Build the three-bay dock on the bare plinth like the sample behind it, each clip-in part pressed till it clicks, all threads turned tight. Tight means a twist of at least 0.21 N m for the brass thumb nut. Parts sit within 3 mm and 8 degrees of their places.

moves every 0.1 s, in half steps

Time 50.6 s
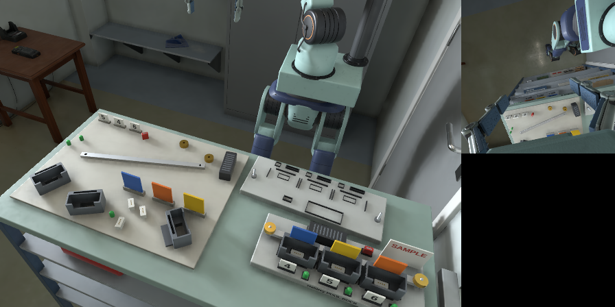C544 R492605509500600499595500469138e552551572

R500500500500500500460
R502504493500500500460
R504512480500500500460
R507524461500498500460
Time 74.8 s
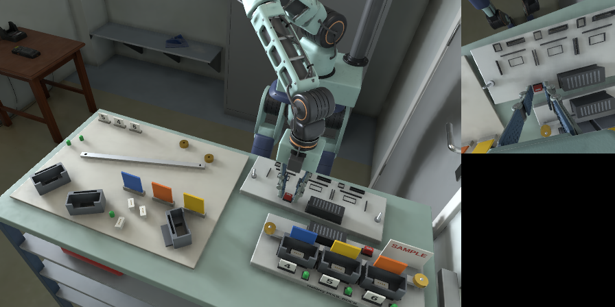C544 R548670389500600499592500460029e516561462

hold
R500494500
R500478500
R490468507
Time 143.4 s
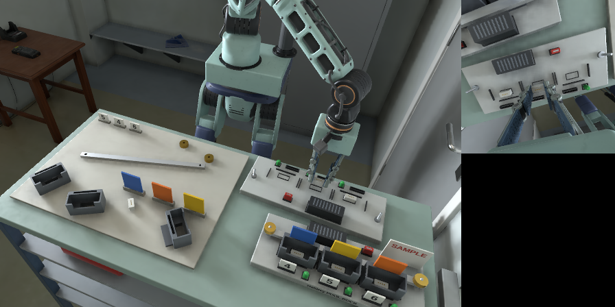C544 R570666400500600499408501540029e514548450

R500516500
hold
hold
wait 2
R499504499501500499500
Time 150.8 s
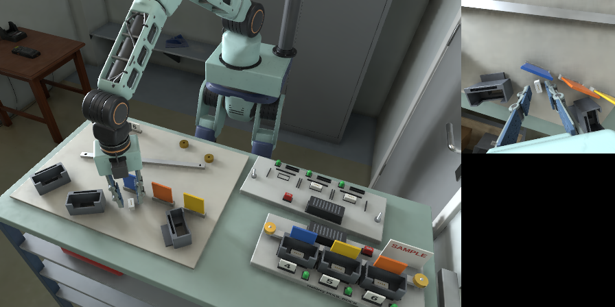C544 R444672382500600499596501528036e475560453

R500518500
R500512500
hold
hold
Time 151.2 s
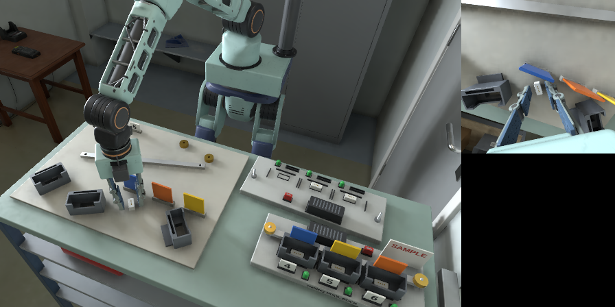C544 R444674382500600499596501528036e474561453

R500500500500500500464
hold
hold
hold
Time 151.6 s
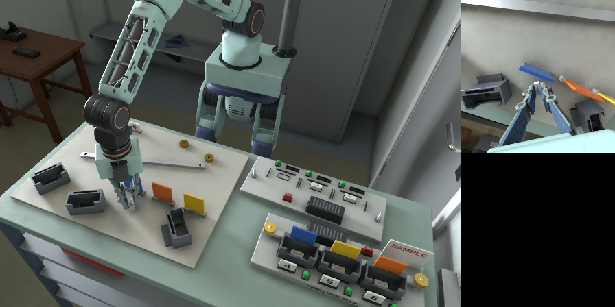C544 R444674382500600499596501528014e474561453

hold
hold
hold
hold
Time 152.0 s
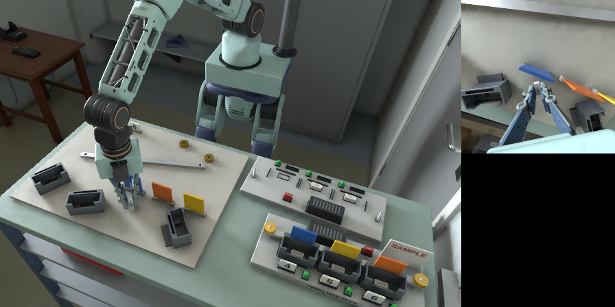C544 R444674382500600499596501528013e474561453

R500484500
R500466500
R500438500
R503416500
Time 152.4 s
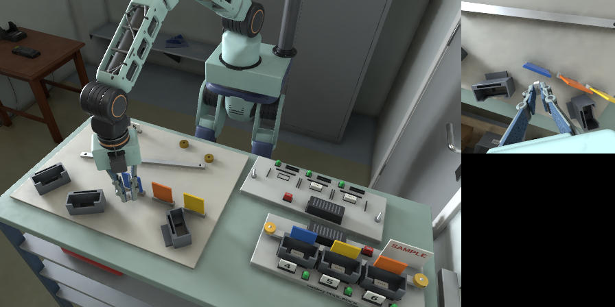C544 R444665382499600499596501528013e475558455

R513406502
R528412507501496499500
R562440517501490499500
R590470523501484499500
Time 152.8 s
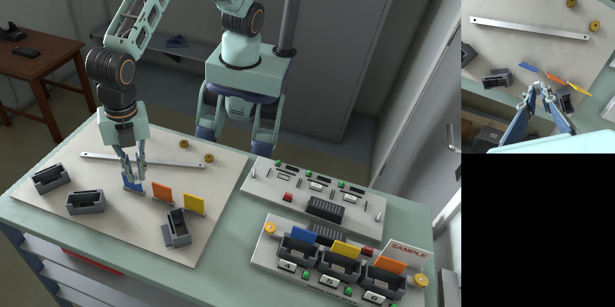C544 R454649384500600499594500533013e481548461

R604488527500478500500
R605494528500476500500
R604498530501474499500
R604500527501472499500
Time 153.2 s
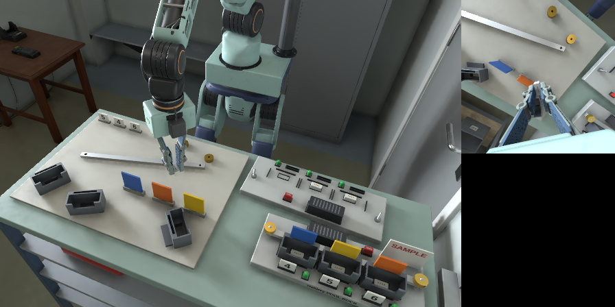C544 R477648390500600499587501550013e490538467

R604500527501470499500
R605498528501468499500
R604498527500468500500
R606500527500468500500
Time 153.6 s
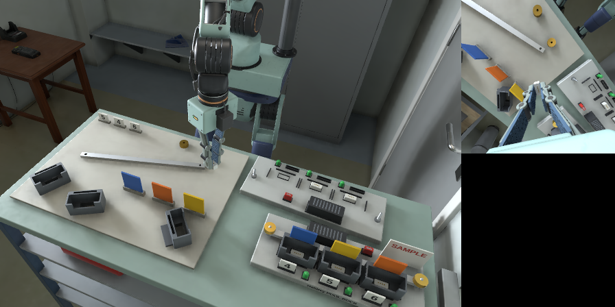C544 R500648396500600499572501569013e498532472

R606500527501468499500
R604500527501470499500
R604504527501472499500
R605506528500472500500
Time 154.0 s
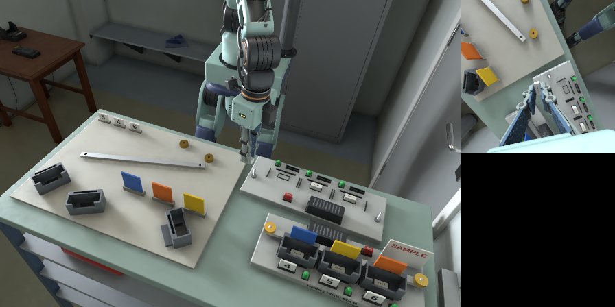C544 R522648402500600499555501583013e505530474

R604516527500474500500
R599526525501478499500
R588544522500482497500
R573558520500488497500
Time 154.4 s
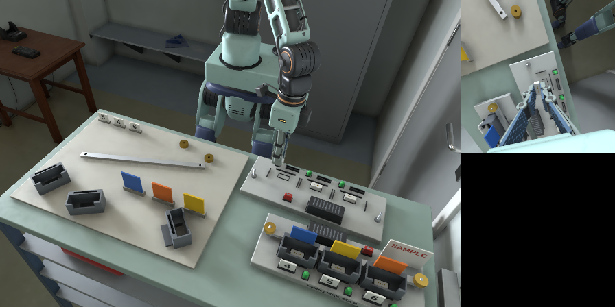C544 R543656408500600499541501591013e512531471

R548564513499492499500
R525558507
R510544502
R501530501500500500500
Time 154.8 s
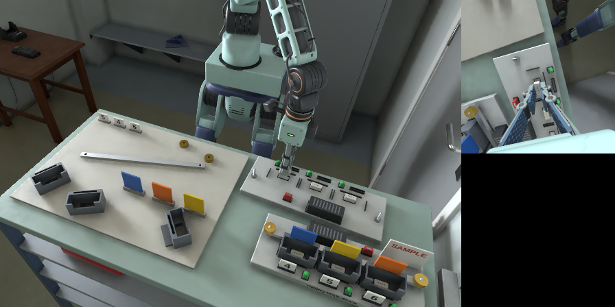C544 R548667409501600499539501592013e515535464

R500514500
hold
hold
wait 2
R500504500
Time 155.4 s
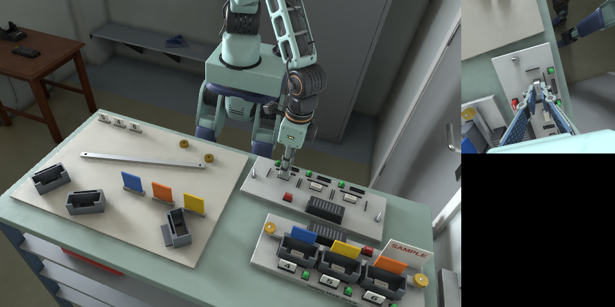C544 R548668409500600499539501592013e516536463

R499510501
R499512501
R500512500
R500512500
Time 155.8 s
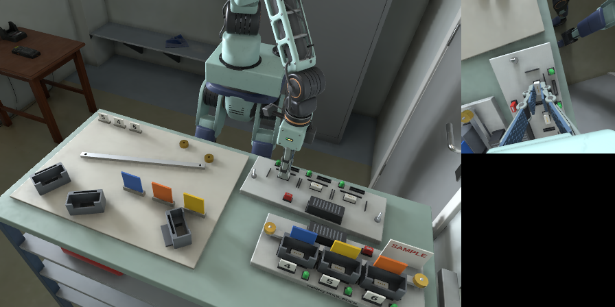C544 R548670409500600499539501592013e516537462

R500510500
R500506500
hold
hold
R500510500
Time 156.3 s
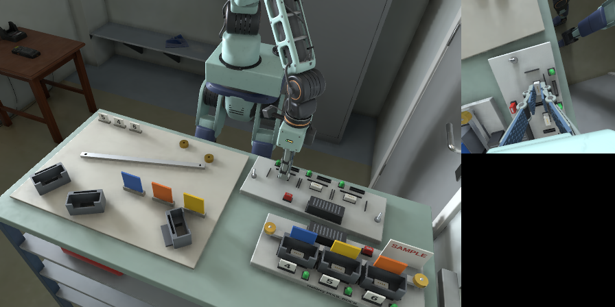C544 R548671409500600499539501592013e516538462

R500516500
R500520500
R500526500
hold
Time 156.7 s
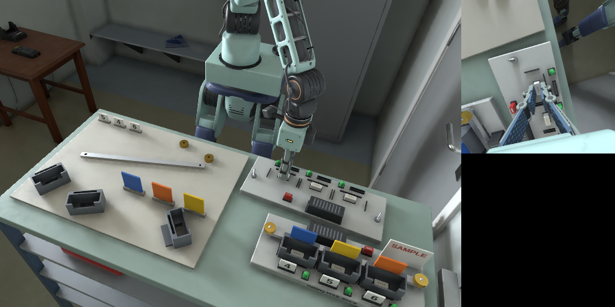C544 R548671409500600499539501592013e516538461

hold
hold
R500516500
R500508500
R500502500
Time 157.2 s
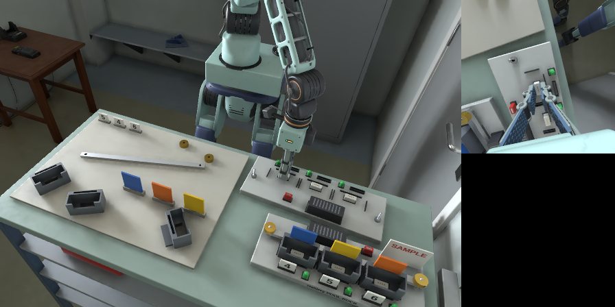C544 R548671409500600499539501592013e516538461

R500496500
hold
R500494500
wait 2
R500500500
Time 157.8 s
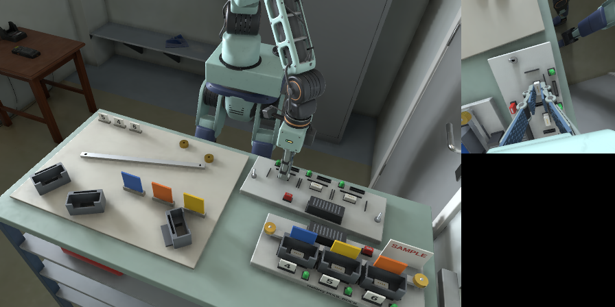C544 R548671409500600499539501592013e516538462

hold
hold
hold
R500500500500500500510
hold
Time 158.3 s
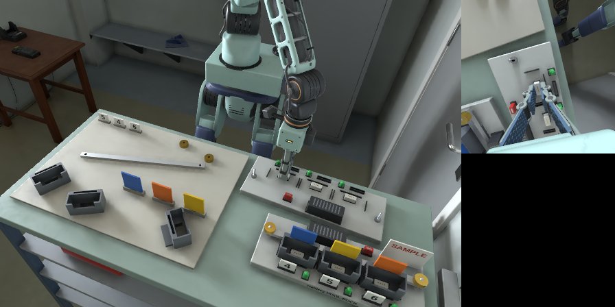C544 R548671409500600499539501592014e516538462

hold
hold
R499494501
R500478500
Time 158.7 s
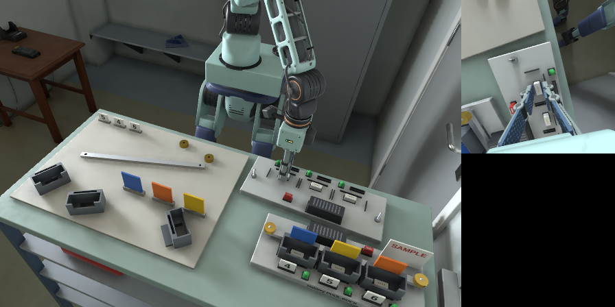C544 R548671409500600499539501592023e516537462

R496456496
R483432488500504500500
R466424477501508499500
R442436461501514499500
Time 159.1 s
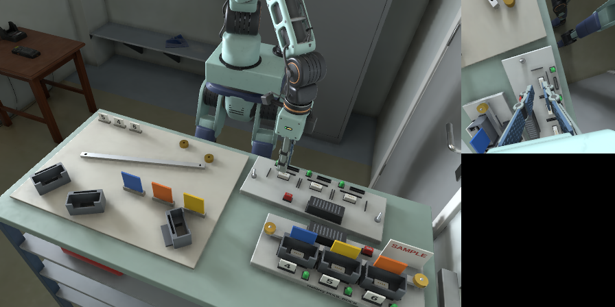C544 R544658407500600499542501591023e513533468

R421456447500522500540
R410474441500528500540
R408486438500532500540
R406496437501534501537
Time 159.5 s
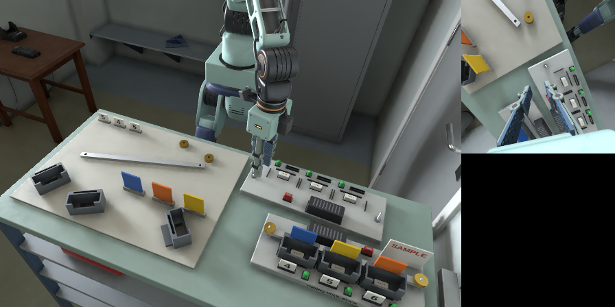C544 R526651395501600499559500581041e507534467

R406500437501536501500
R408500438500538500500
R406500437499538501500
R408502438499536501500
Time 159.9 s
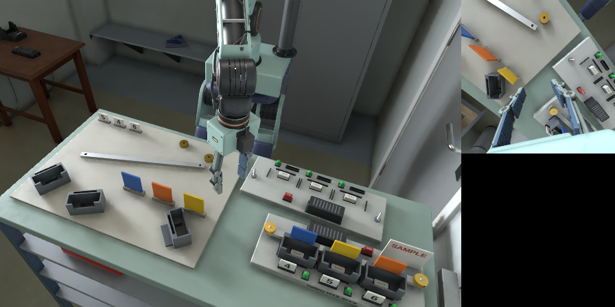C544 R506651381501600500579499562066e501541459

R408504438499534501500
R408506438499532501500
R412514440499526501500
R421530447499520501500
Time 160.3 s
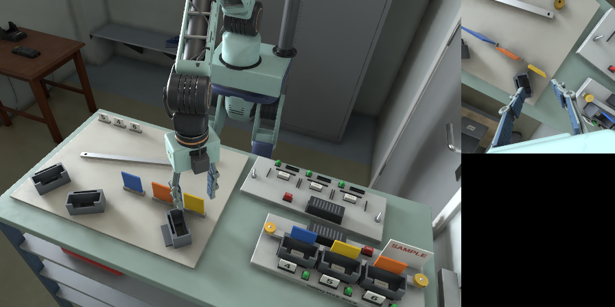C544 R486652368501600500591499542066e494552450

R441546459499514501500
R470558479
R493558495
R503542500
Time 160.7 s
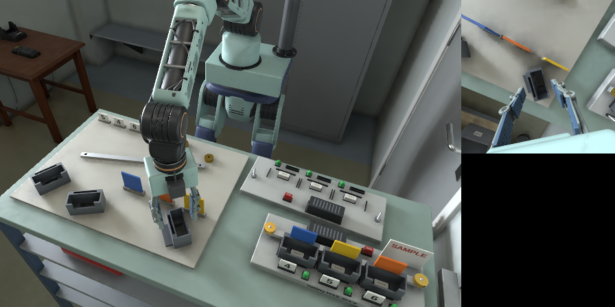C544 R478663362500600500593500536066e490563444

R503524500
hold
R501504501
R500500500
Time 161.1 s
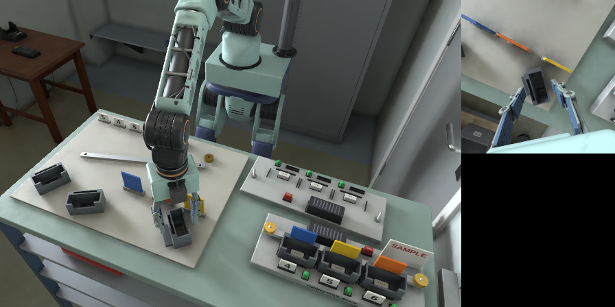C544 R478667362500600499593500536066e491564443

hold
hold
R499504501
R497512503
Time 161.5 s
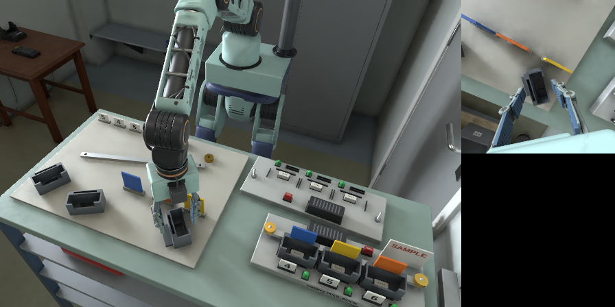C544 R478667363500600499593500536066e490564443

R497520503
R499522501
R501516501
R500510500
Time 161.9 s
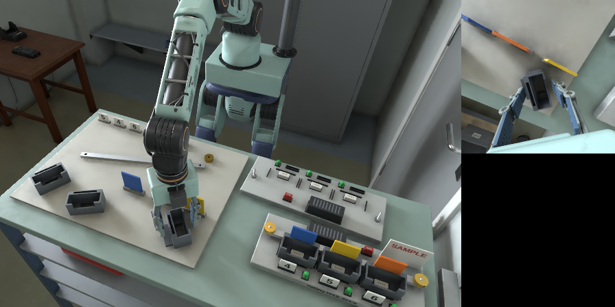C544 R478671363500600499593500536066e490565442

hold
R500502500
R500500500499500499460
R500500500499500499460
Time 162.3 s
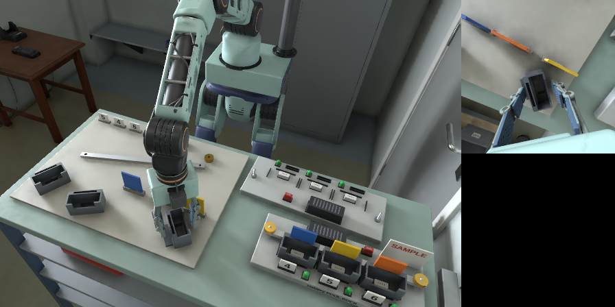C544 R478672363501600499593500536059e490565442

R500500500500500500460
R503500500500500500460
R501500499500500500460
R500500500500500500490
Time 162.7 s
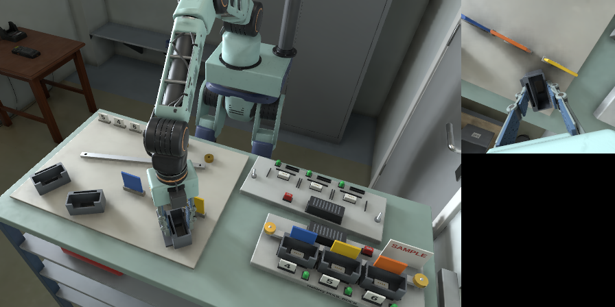C544 R478672363501600499593500536043e490565443

R500500500500500500490
R500500500500500500490
R500500500
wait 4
R500484500
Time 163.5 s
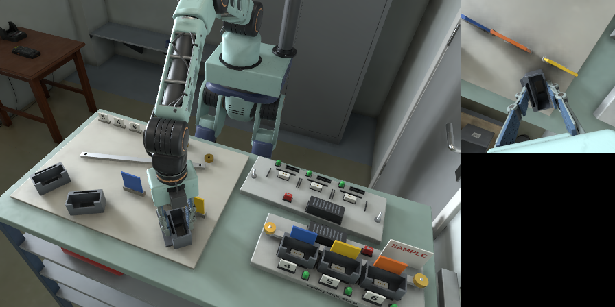C544 R478671363501600499593500536043e490565443

R500466500
R500438500
R501414501
R507400502
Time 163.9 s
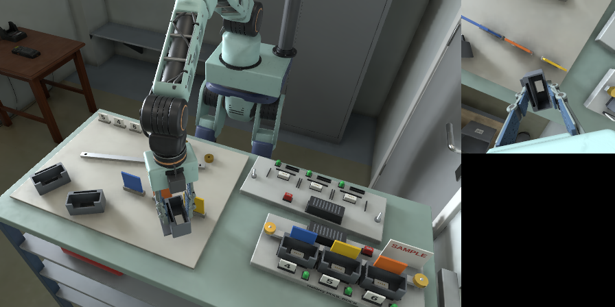C544 R478657363501600499593500536043e491560446

R521402505500498500500
R555430512501492501500
R586458519501488501500
R602478522501484501500
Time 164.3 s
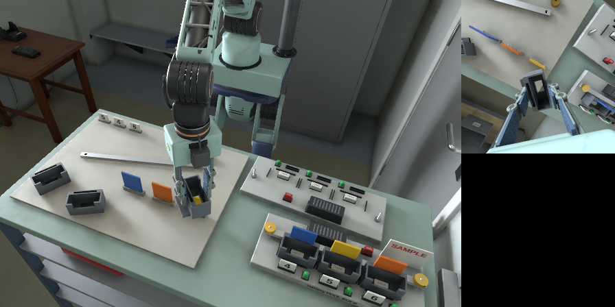C544 R492643366500600498591501542043e496551451

R605488525501480499500
R606494527501478499500
R605498525500478500500
R607498524500476500500
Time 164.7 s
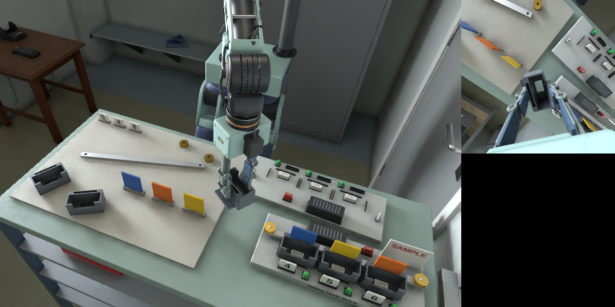C544 R515642372500600499583501556043e505544455

R607500524501474499500
R604500524501474499500
R605500525500474500500
R605498525500474500500
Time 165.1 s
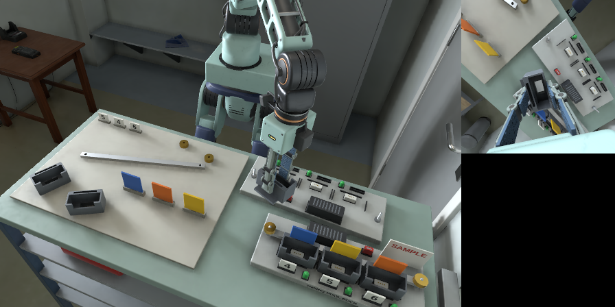C544 R538642377500600499570501572043e513542457

R607498524500474497500
R604500524501474499500
R604502524501476499500
R607502524500476500500
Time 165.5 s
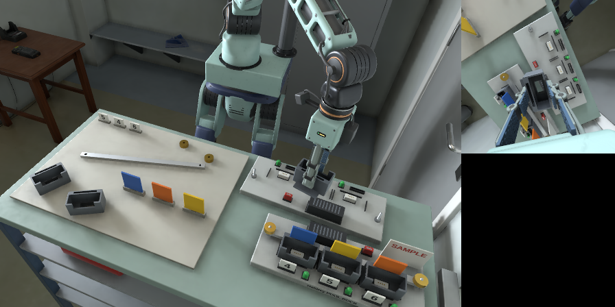C544 R560642383500600500555500583043e521542457

R605506525499478499500
R605514525499480499500
R600526522500484500500
R588542519500486500500
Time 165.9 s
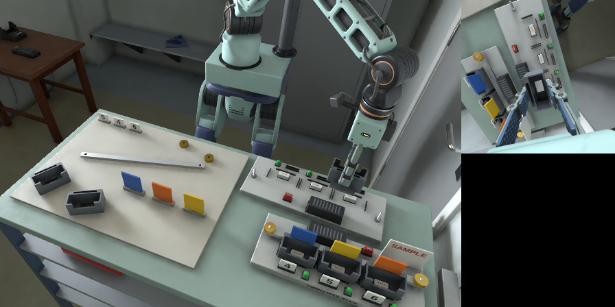C544 R583646388500600500543500590043e531546455

R573558517499490499500
R542562510500496497500
R517560504500498497500
R503546500
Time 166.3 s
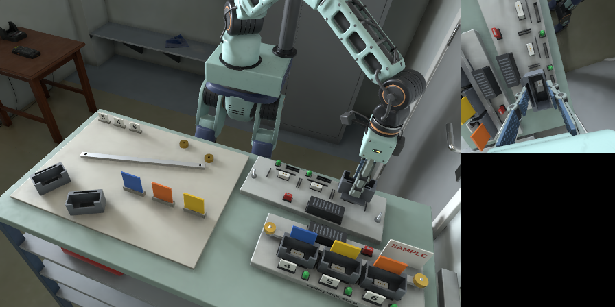C544 R591660390501600500539500592043e538552451

R499530501
R499512501
hold
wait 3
R500506500500500503500
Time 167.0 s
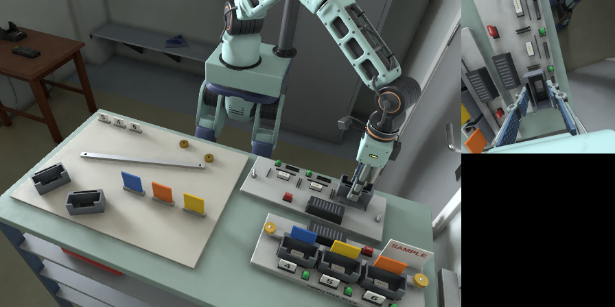C544 R591662390501600499540500592043e538553450

R499512501
R499514501
R497512500
R500512500
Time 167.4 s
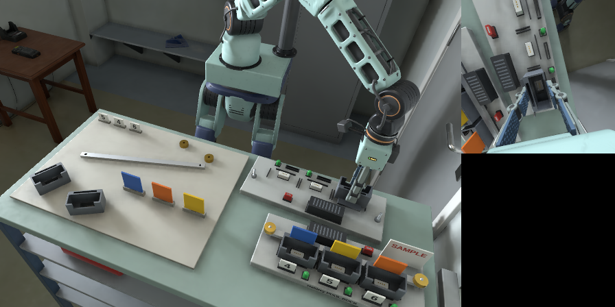C544 R590665390500600499540501592043e539554449

R500510500
R500506500
hold
hold
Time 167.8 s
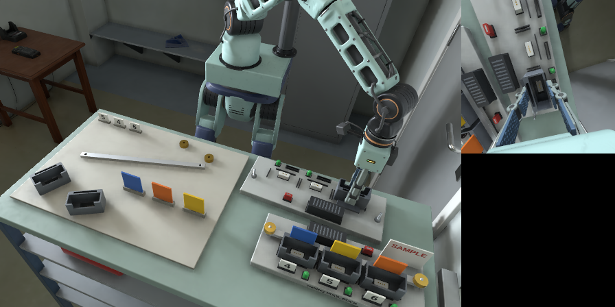C544 R590666390500600499540501592043e539555449

hold
R500504500
R500510500
R500512500
R500510500
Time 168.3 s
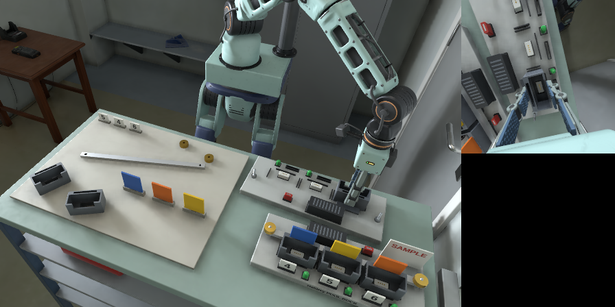C544 R590668390500600499540500592043e539556448

R500508500
hold
hold
R500506503
R498504507501502501500
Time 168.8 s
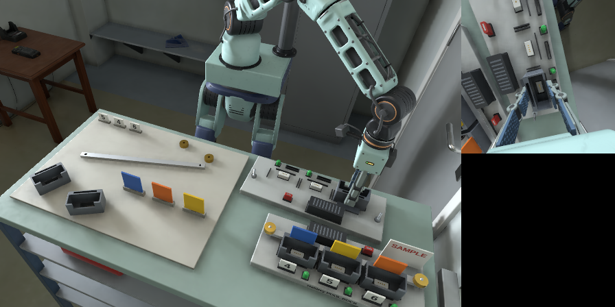C544 R590668390501600499540501592043e539556448

R500504508501504501500
R498504507
R498502504501500501500
R500502500501498501500
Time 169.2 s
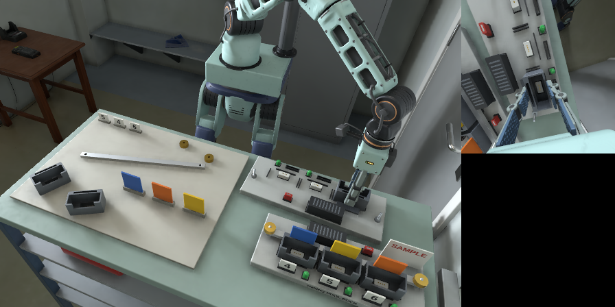C544 R591668390500600499540501592043e539555449

R500502494501496501500
R500500492500496500500
hold
R497500497499500499500
